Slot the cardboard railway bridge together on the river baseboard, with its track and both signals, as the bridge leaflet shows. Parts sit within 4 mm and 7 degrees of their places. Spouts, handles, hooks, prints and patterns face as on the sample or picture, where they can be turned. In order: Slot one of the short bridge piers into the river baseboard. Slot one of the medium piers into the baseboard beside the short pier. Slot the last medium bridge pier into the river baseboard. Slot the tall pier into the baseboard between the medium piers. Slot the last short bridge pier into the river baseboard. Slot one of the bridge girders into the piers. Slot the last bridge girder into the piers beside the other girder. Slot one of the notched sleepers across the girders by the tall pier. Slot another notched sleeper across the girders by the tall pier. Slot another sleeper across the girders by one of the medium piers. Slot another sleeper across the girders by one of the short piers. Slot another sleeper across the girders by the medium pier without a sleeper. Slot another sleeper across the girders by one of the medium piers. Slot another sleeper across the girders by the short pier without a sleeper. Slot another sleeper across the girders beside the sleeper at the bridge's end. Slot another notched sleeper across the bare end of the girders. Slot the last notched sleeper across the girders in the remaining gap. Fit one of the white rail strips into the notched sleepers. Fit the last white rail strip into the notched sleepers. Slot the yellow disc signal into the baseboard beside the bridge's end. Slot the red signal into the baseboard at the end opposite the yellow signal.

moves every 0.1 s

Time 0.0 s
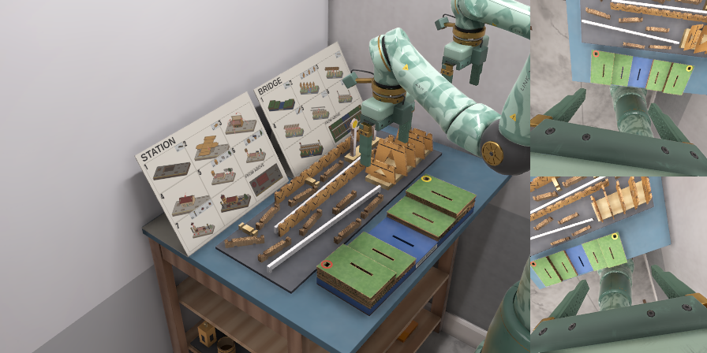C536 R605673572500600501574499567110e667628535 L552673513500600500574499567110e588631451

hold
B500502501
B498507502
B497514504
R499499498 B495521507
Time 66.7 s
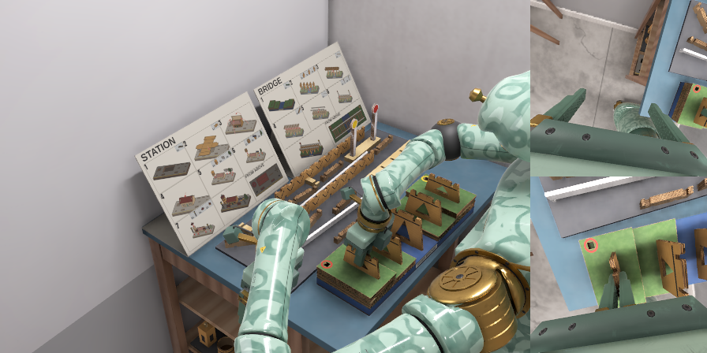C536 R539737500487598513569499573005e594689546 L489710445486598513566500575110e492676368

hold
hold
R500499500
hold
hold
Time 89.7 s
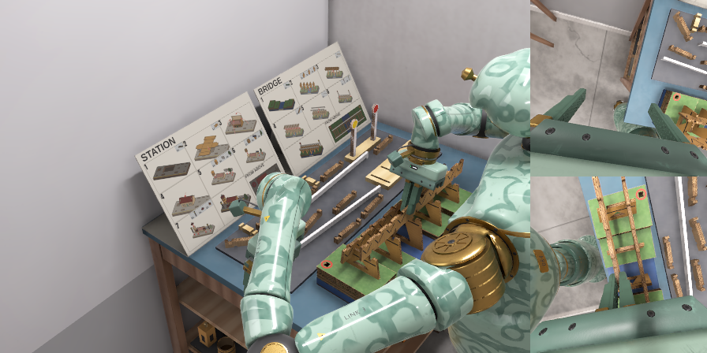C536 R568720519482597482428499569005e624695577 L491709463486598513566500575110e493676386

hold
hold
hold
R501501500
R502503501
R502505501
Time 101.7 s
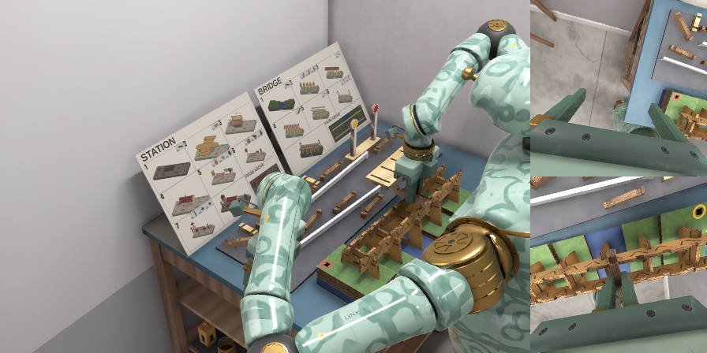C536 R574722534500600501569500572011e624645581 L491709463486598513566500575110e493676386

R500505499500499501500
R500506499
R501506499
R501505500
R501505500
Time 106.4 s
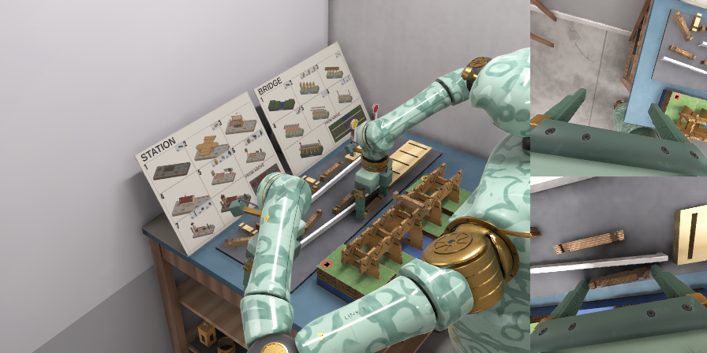C536 R557753567500600500562500578110e621669582 L491709463486598513566500575110e493676386

hold
R500501500
hold
R500500500500499500483
hold
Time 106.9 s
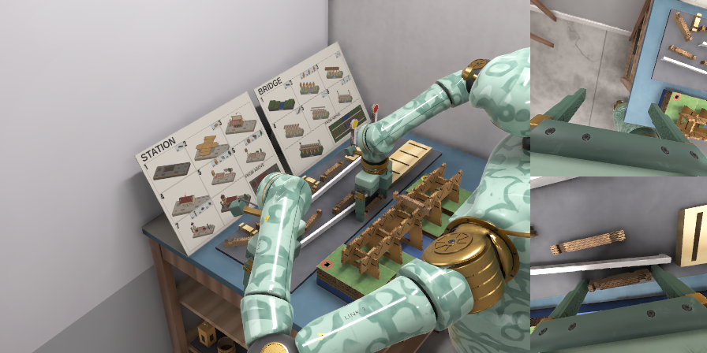C536 R557754567500600500562500579098e621670582 L491709463486598513566500575110e493676386

hold
hold
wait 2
R501493500
R501485500500498500500
R501474498500493500500
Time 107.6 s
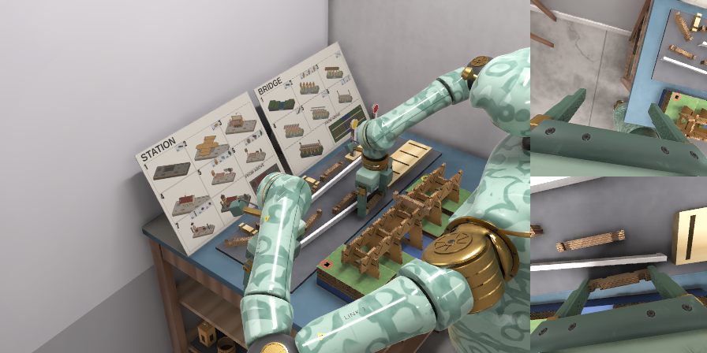C536 R557750567500600500560500580098e622669583 L491709463486598513566500575110e493676386

R501465496500488500500
R502461494500484500500
R503460492500482500500
R504462490500482500500
R503465488500482499500
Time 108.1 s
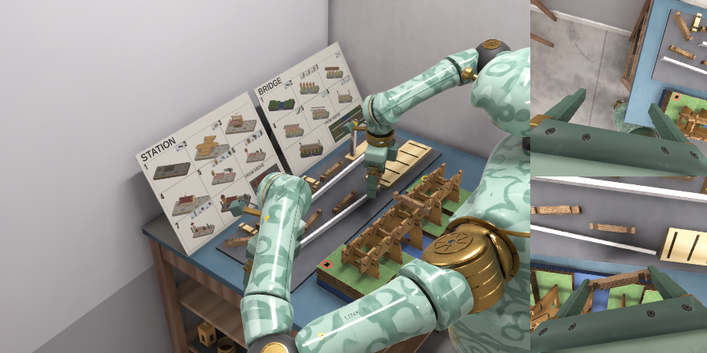C536 R558730563499600501533500594098e625659583 L491709463486598513566500575110e493676386

R504468486500481499500
R504470485500481500500
R505471484500482500500
R505472483499482499500
R505474482499481499500
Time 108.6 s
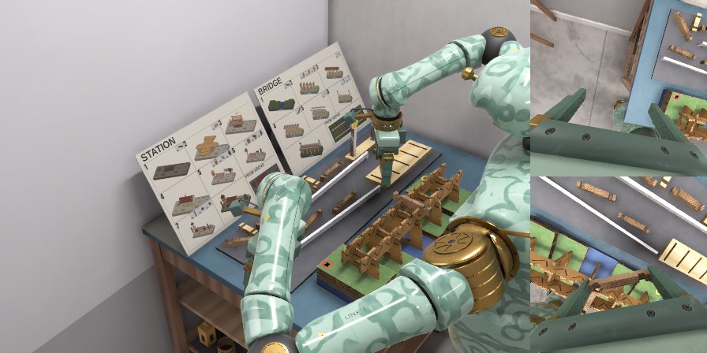C536 R560714554500600500499500600098e626651583 L491709463486598513566500575110e493676386

R506476481500481500500
R507477479500482500500
R507478476500482500500
R507481474500481500500
R508485472500482500500
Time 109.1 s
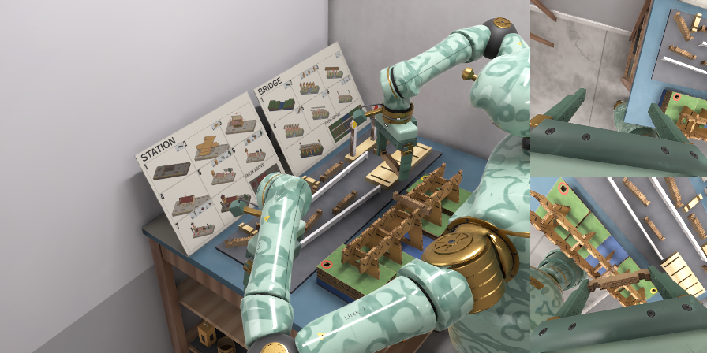C536 R563703542499600501465499594098e624644581 L491709463486598513566500575110e493676386

R509493469500482499500
R510503468500481499500
R508517471499481500500
R507528478499482500500
R505535486500484500500
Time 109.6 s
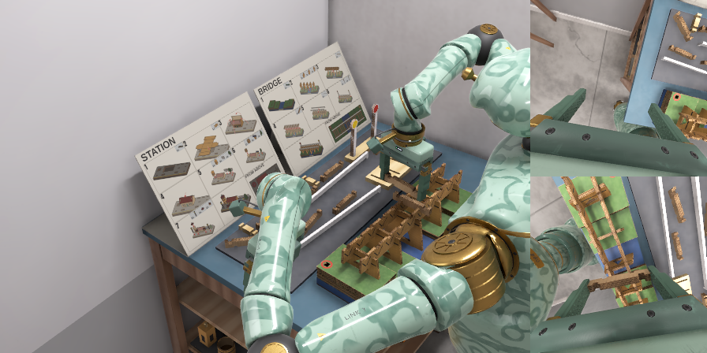C536 R566711528500600500436500577098e617647579 L491709463486598513566500575110e493676386

R502535492500486500500
R501528496500491500500
R501519499500496501500
R501509500
hold
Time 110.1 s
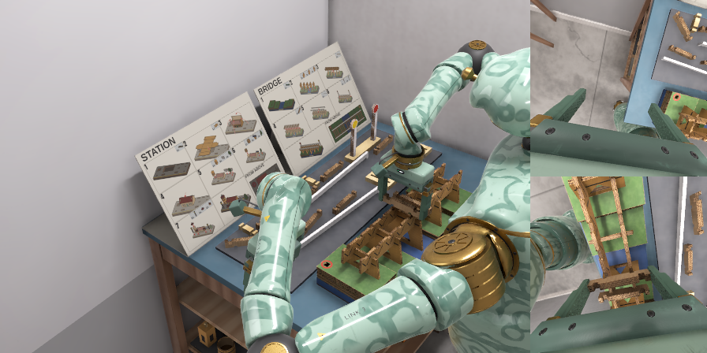C536 R566722526499600501428499569098e614657580 L491709463485598513566500575110e493676386

R500500500500500500500
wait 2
R500502500
R500504499
R500505499
R501505500
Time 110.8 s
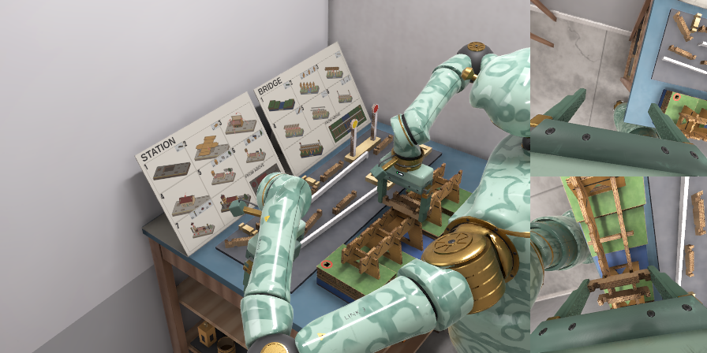C536 R566723526499600501428499569098e614658580 L491709463486598513566500575110e493676386

R501506500
R500506500
R500504500
R501503501
hold
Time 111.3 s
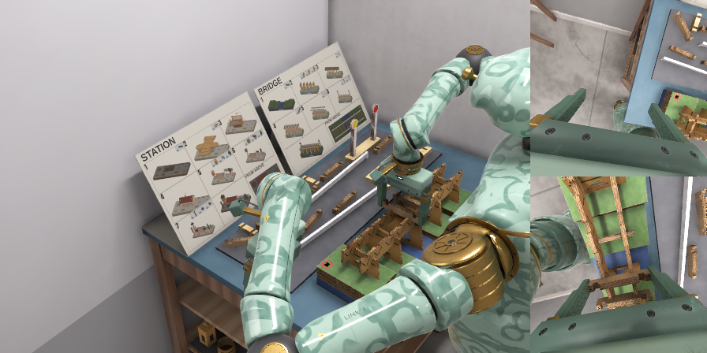C536 R566726526499600501428499569098e614660580 L491709463486598513566500575110e493676386

R499501501
R498502500
R499502498
R501501496500500500500
R503501497
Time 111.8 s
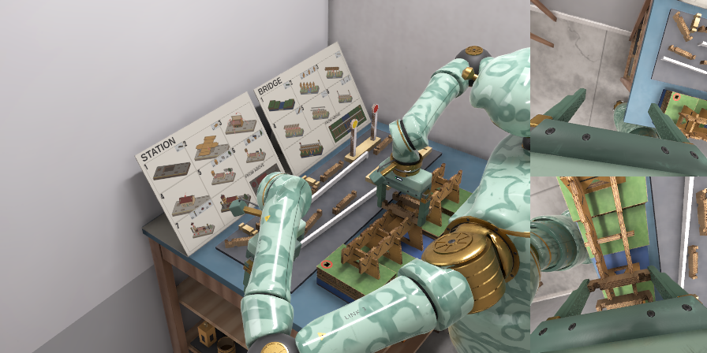C536 R566726526500600501428499569098e613660579 L491709463485598513566500575110e493676386

R503502499
R502504500
R501505501
hold
hold
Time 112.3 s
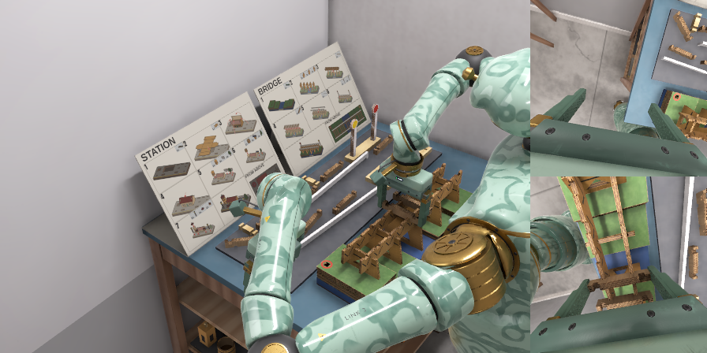C536 R566727526499600501428499569098e613661580 L491709462485598513566500575110e494676386

R501502500
R500500500500500500512
hold
hold
hold
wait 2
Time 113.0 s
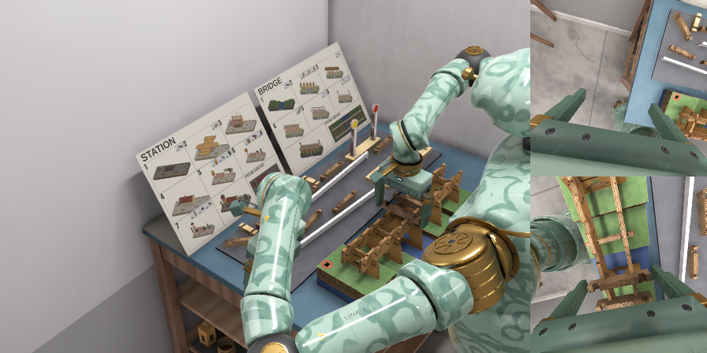C536 R566727526500600501428499569110e613661580 L491709463485598513566500575110e493676386

R501493499
R501484500
R499473501
R497466506500500500460
R488471520500499500460
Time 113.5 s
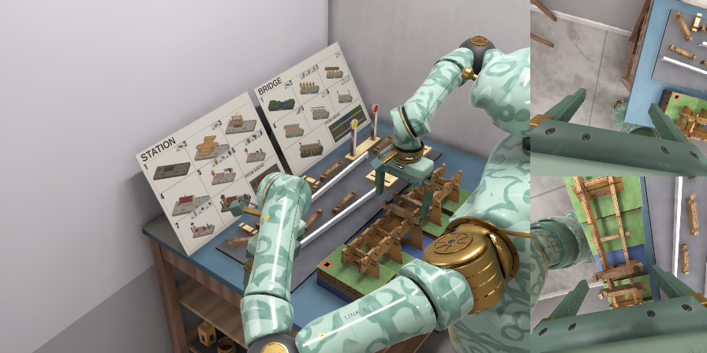C536 R566716527499600501427499569105e615653579 L491709463486598513566500575110e493676386

R478482534500499500460e510499504
R472497543500498500460
R471508545500498500460
R473517544500498500485
R473521543501499500500
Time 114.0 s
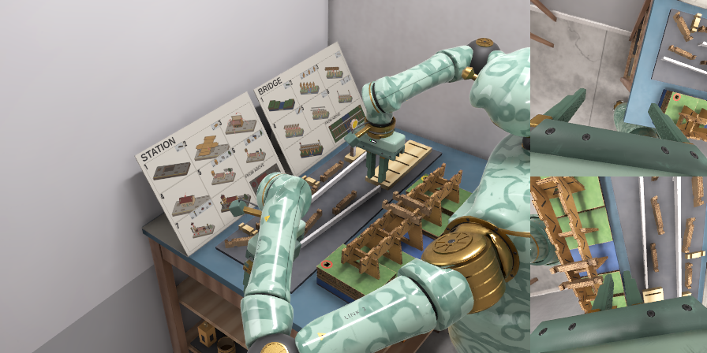C536 R553715549500600500425500567020e618658581 L491709463485598513566500575110e494676386

R474526541501499500500
R475530539501498500500
R477535536
R480539531501498501500
R487541521
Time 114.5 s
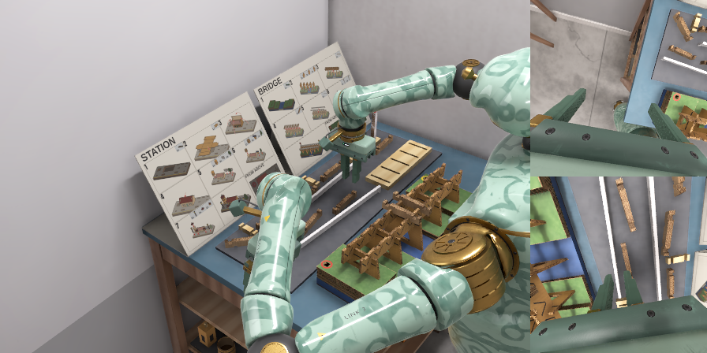C536 R541732569501600500424501564020e612670579 L491709463485598513566500575110e494676386

R493540511
R497531504
R499521500
R500510499
hold
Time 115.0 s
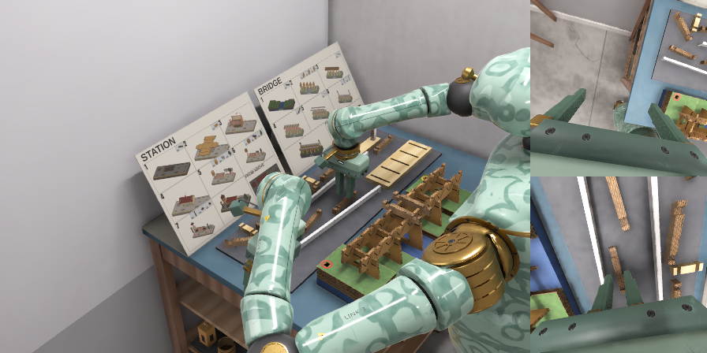C536 R539746572501600500423500564020e610679577 L491709463485598513566500575110e494676386

hold
R500506500
R500512499
R500515499
R500515500
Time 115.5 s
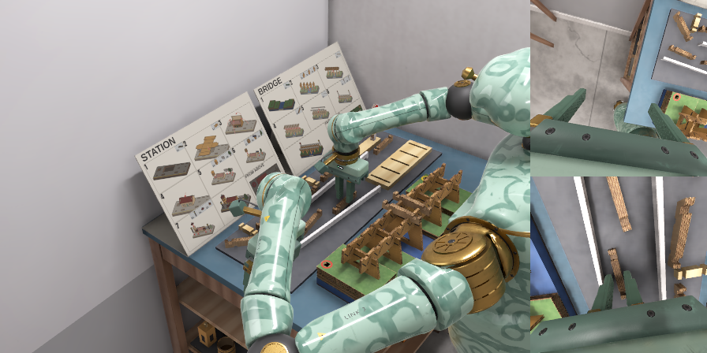C536 R539750572500600500423500564020e610681576 L491709463486598513566500575110e494676386

R501512500
R501508499
R500504500
hold
hold
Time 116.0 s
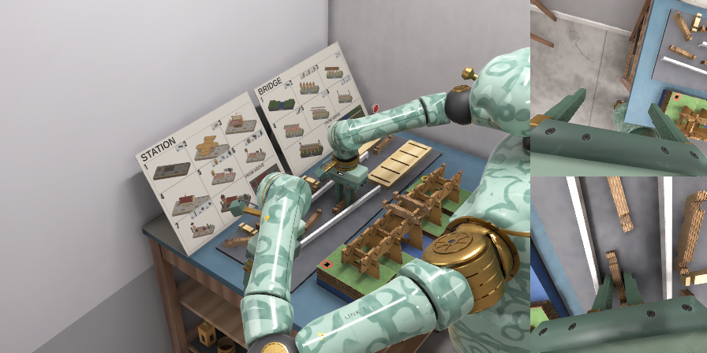C536 R539754572500600501423500564020e609684575 L491709463486598513566500575110e494676386

R501499500500500500489
hold
R501500500
hold
hold
R500500499500500500497
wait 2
R500500500500500500497
R501499500500500500497
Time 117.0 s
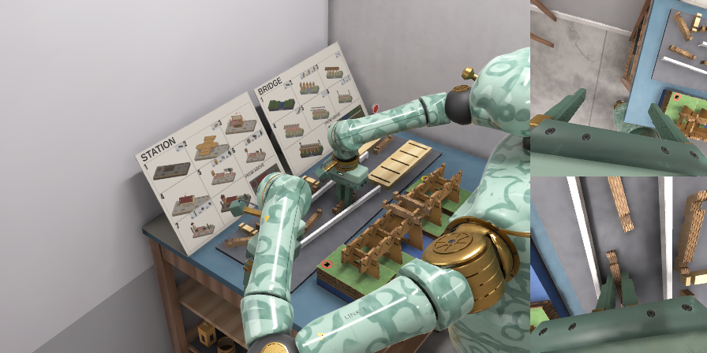C536 R539754572500600501423500564011e610684575 L491709463486598513566500575110e494676386

R501493500500501500497
R501486500500503500497
R501478499500507500497
R502472498500512500497
R505469497500516500497
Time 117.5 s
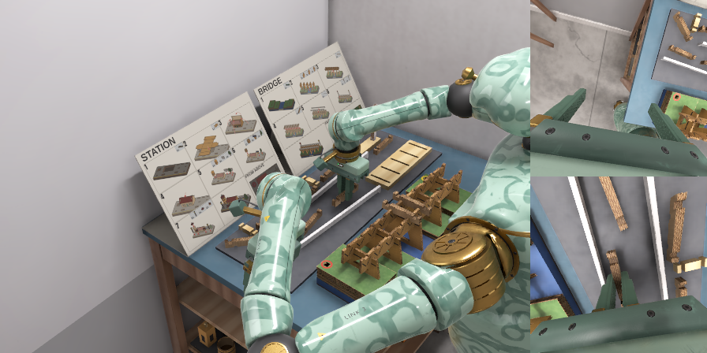C536 R540746572500600501430500571011e611679577 L491709463486598513566500575110e494676386

R508468496500518500497
R510470494500518500497
R511473493500518500497
R513476491500519500497
R514478491500519500497
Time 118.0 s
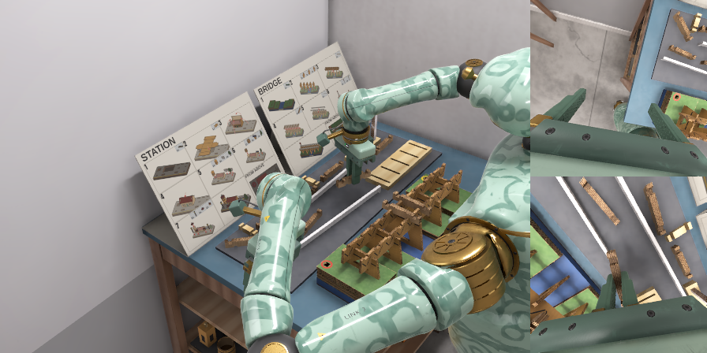C536 R545731568500600501458499591011e616668580 L491709463486598513566500575110e494676386

R515480490500519499497
R516482490499519499497
R517484489499519500497
R517485489500518500497
R518487488500518500497
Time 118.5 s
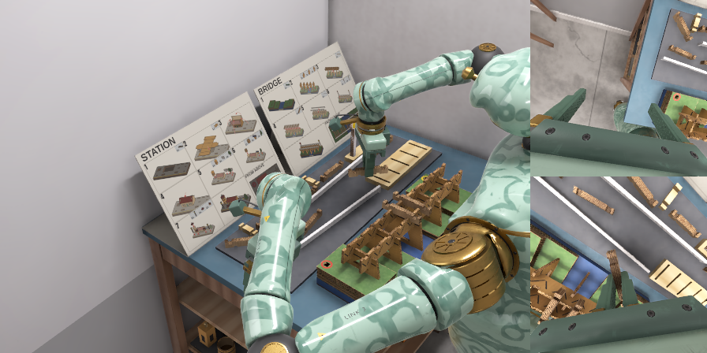C536 R553722562499600501491499600011e622660583 L491709463486598513566500575110e494676386

R518488488500519500497
R519489488499519499497
R521490487499519499497
R521492486500519500497
R522493486500519500497
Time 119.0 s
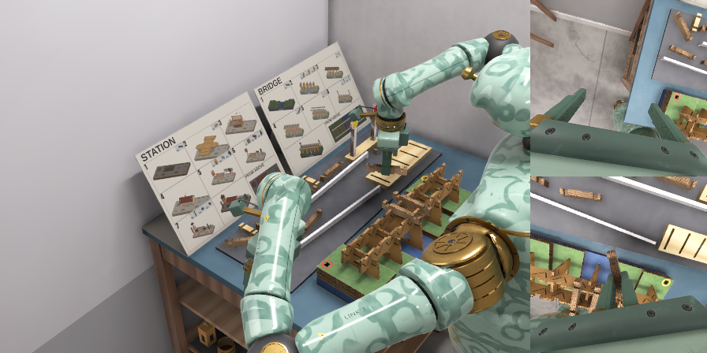C536 R563716555499600501526499597011e629653584 L491709463486598513566500575110e494676386

R523495485499518500500
R524496485499518500497
R526499483500519499497
R527502482500519499497
R525507483500517500500
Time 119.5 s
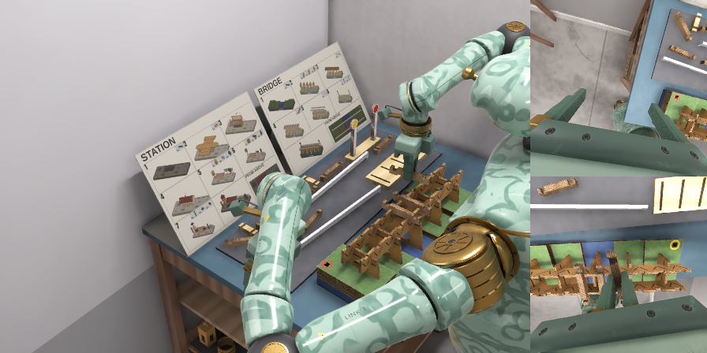C536 R575715546499600501557500582011e636648584 L491709463486598513566500575110e494676386

R522511487499514500500
R514514492499509500497
R506514496500504500497
R501509499500502500497
R500503499500500500497
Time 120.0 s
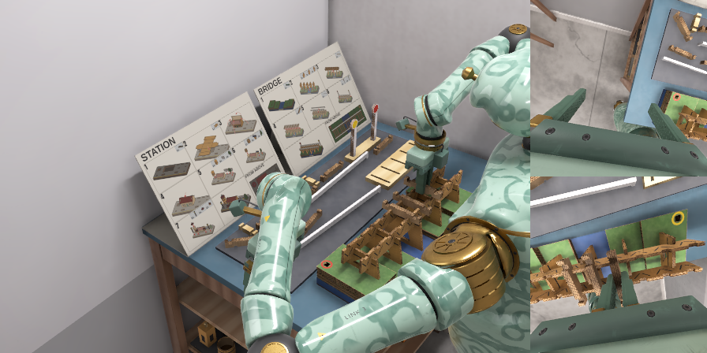C536 R581722542499600500569500572011e638650585 L491709463486598513566500575110e494676386

R500500500500500500497
R500499500500500500497
R500500500500500500497
R500502500500500500497
R501504499500499500497
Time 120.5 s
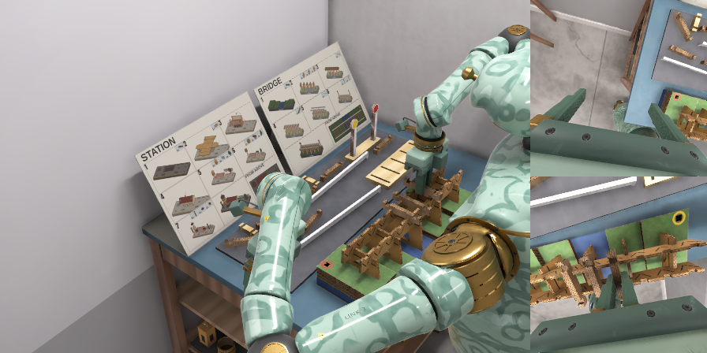C536 R581723542499600500569500572011e638651585 L491709463486598513566500575110e494676386

R500505499500499500497
R500505499500500500497
R500505500500500500497
R501505500500500500497
R501505500500500500497
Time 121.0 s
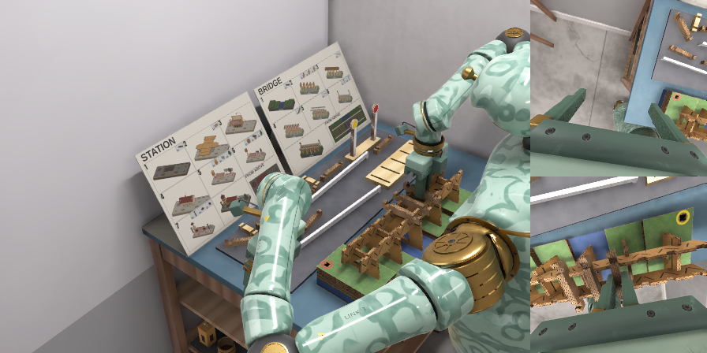C536 R581725542499600500568500573011e637653585 L491709463486598513566500575110e494676386

R502503501500500500497
R501502501500500500497
R499501501500500500497
R498501499
R498501497
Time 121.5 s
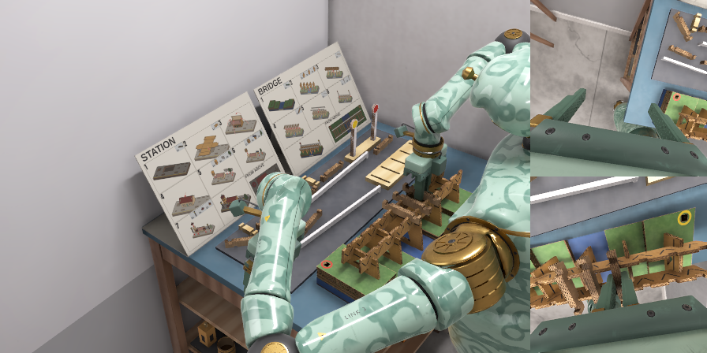C536 R581726542500600500568500573011e637653585 L491709463485598513566500575110e494676386

R501501497500500500497
R503501497
R503502499
R502503501
R501504502
